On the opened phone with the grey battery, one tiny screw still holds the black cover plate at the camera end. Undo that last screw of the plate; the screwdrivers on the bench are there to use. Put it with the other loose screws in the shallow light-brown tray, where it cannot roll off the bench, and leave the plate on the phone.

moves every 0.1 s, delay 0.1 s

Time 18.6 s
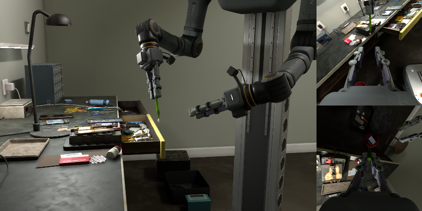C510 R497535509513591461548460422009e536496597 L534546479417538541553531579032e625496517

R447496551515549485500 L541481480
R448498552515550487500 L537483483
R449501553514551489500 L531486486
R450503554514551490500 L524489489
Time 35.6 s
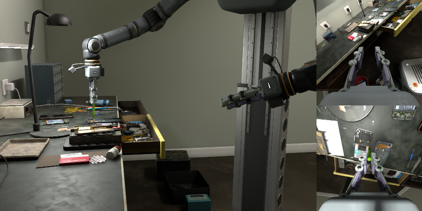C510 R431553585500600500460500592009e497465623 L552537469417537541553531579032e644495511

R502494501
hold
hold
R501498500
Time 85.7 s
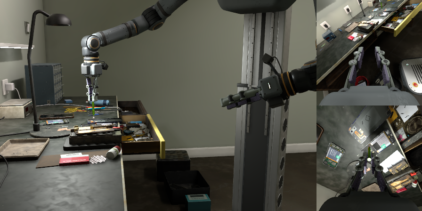C510 R431551584500600500586500449009e496464624 L552537469417537541553531579032e644495511

hold
hold
hold
hold
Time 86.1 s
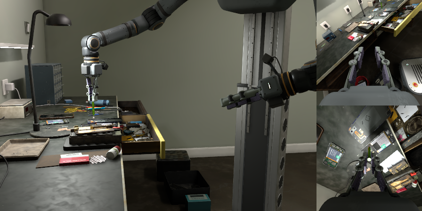C510 R431551584500600500586500449009e496464624 L552537469417537541553531579032e644495511

hold
hold
hold
hold
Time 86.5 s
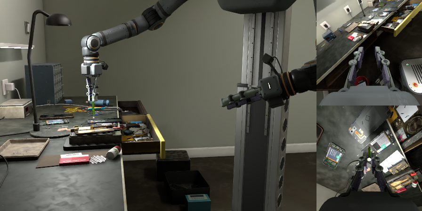C510 R431551584500600500586500449009e496464624 L552537469417537541553531579032e644495511

hold
hold
hold
hold
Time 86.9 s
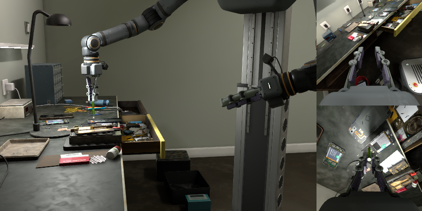C510 R431551584500600500586500449009e496464624 L552537469417537541553531579032e644495511

hold
hold
hold
hold
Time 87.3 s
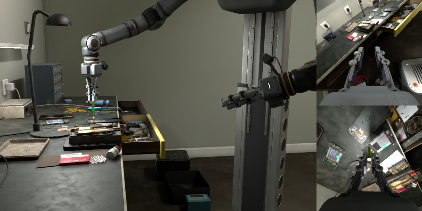C510 R431551584500600500586500449009e496464624 L552537469417537541553531579032e644495511

hold
hold
hold
hold
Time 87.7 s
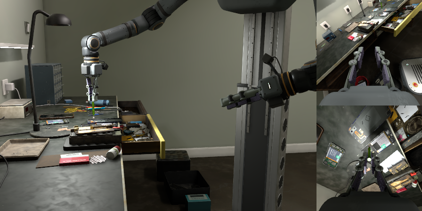C510 R431551584500600500586500449009e496464624 L552537469417537541553531579032e644495511

hold
hold
hold
hold
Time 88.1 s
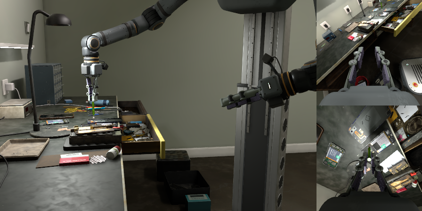C510 R431551584500600500586500449009e496464624 L552537469417537541553531579032e644495511

hold
hold
hold
hold
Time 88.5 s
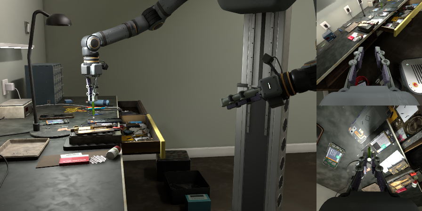C510 R431551584500600500586500449009e496464624 L552537469417537541553531579032e644495511

hold
hold
hold
hold
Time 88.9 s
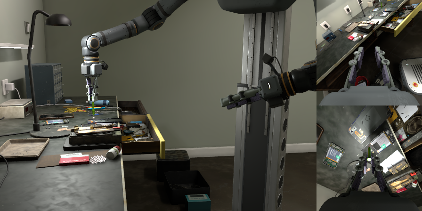C510 R431551584500600500586500449009e496464624 L552537469417537541553531579032e644495511

hold
R501498500
R501494500e500497499 L501495500e499496500
R501488500e500490499 L501489500e499489500
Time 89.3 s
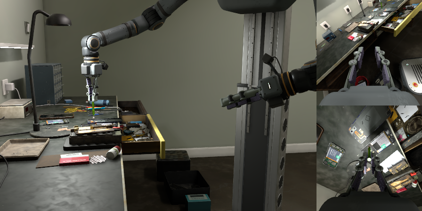C510 R431551584500600500586500449009e496464624 L552537469417537541553531579032e644495511

R501483500e500485499 L502484500e499484500
R502484500e501486499 L502485500e499485500
hold
hold
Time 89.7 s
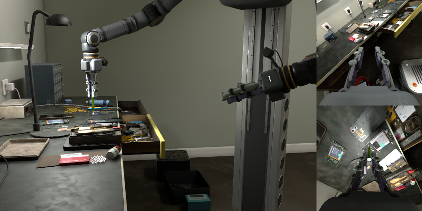C510 R431546584500600500586500449009e496459624 L553532469417537541553531579032e644491511

hold
hold
hold
hold
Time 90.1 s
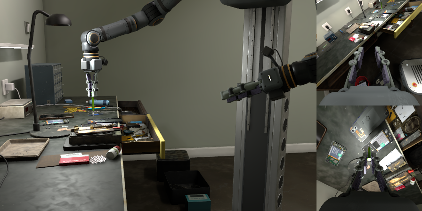C510 R431546584500600500586500449009e496459623 L552532469417537541553531579032e644490511

hold
hold
hold
hold
